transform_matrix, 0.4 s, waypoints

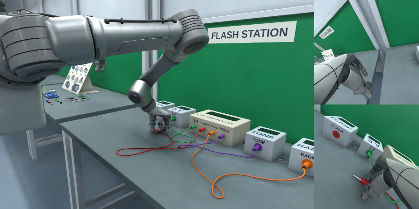R 596 -38 3, 1 5 -100, 98 -19 0, 2, tips 17 37 122, 19 65 123, 7 47 80, -11 44 71. L 525 361 254, 3 -4 -100, -76 -64 1, 9, tips 17 -33 122, 18 -69 124, 7 -47 80, -11 -43 71. Base. Camera -14 -731 376, 63 73 -25, 76 -65 0
right matrix: 0.190 0.982 0.014 0.596 0.980 -0.190 0.051 -0.038 0.053 0.004 -0.999 0.003; gripper: 0.002; thumb: 0.017 0.037 0.122; index: 0.019 0.065 0.123; middle: 0.007 0.047 0.080; ring: -0.011 0.044 0.071
left matrix: 0.643 -0.765 0.028 0.525 -0.764 -0.644 -0.045 0.361 0.052 0.008 -0.999 0.254; gripper: 0.009; thumb: 0.017 -0.033 0.122; index: 0.018 -0.069 0.124; middle: 0.007 -0.047 0.080; ring: -0.011 -0.043 0.071
base: 0.000 0.000 0.000

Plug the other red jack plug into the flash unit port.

right matrix: 0.192 0.981 0.010 0.595 0.980 -0.192 0.050 -0.038 0.051 0.000 -0.999 0.001; gripper: 0.000; thumb: 0.023 0.074 0.101; index: 0.027 0.031 0.098; middle: 0.007 0.047 0.076; ring: -0.011 0.044 0.068
left matrix: 0.644 -0.765 0.028 0.525 -0.764 -0.644 -0.044 0.361 0.052 0.007 -0.999 0.254; thumb: 0.018 -0.033 0.122
